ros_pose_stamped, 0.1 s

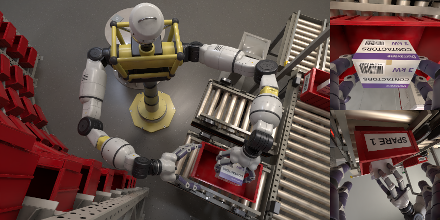R 827 225 1203, 2 89 -45, -96 15 25, 202, tips 30 -117 235, 29 117 235, -29 117 235, -29 -117 235. L 875 443 1169, 32 -16 -93, 46 89 1, 131, tips 30 80 235, 29 -76 235, -29 -77 235, -29 80 235. Camera 913 10 2365, -36 6 -93, 10 99 3
right_pose: {position: {x: 0.8275, y: 0.2247, z: 1.2026}, orientation: {x: -0.504, y: 0.686, z: 0.416, w: 0.318}}
right_gripper: {position: 0.2017}
right_thumb: {thumb_x: 0.0297, thumb_y: -0.1168, thumb_z: 0.2348}
right_index: {index_x: 0.0295, index_y: 0.1168, index_z: 0.2345}
right_middle: {middle_x: -0.0295, middle_y: 0.1167, middle_z: 0.2346}
right_ring: {ring_x: -0.0295, ring_y: -0.1166, ring_z: 0.2347}
left_pose: {position: {x: 0.8746, y: 0.4430, z: 1.1688}, orientation: {x: 0.235, y: 0.955, z: -0.040, w: 0.177}}
left_gripper: {position: 0.1307}
left_thumb: {thumb_x: 0.0297, thumb_y: 0.0801, thumb_z: 0.2349}
left_index: {index_x: 0.0295, index_y: -0.0763, index_z: 0.2346}
left_middle: {middle_x: -0.0295, middle_y: -0.0765, middle_z: 0.2349}
left_ring: {ring_x: -0.0295, ring_y: 0.0798, ring_z: 0.2350}

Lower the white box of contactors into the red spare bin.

right_pose: {position: {x: 0.8270, y: 0.2245, z: 1.2032}, orientation: {x: -0.504, y: 0.686, z: 0.416, w: 0.318}}
right_gripper: {position: 0.2012}
right_thumb: {thumb_x: 0.0293, thumb_y: -0.1160, thumb_z: 0.2350}
right_index: {index_x: 0.0295, index_y: 0.1163, index_z: 0.2347}
right_middle: {middle_x: -0.0295, middle_y: 0.1163, middle_z: 0.2347}
right_ring: {ring_x: -0.0295, ring_y: -0.1163, ring_z: 0.2347}
left_pose: {position: {x: 0.8725, y: 0.4429, z: 1.1252}, orientation: {x: 0.235, y: 0.955, z: -0.043, w: 0.178}}
left_gripper: {position: 0.1163}
left_thumb: {thumb_x: 0.0297, thumb_y: 0.0575, thumb_z: 0.2343}
left_index: {index_x: 0.0295, index_y: -0.0435, index_z: 0.2323}
left_middle: {middle_x: -0.0295, middle_y: -0.0455, middle_z: 0.2326}
left_ring: {ring_x: -0.0295, ring_y: 0.0474, ring_z: 0.2336}
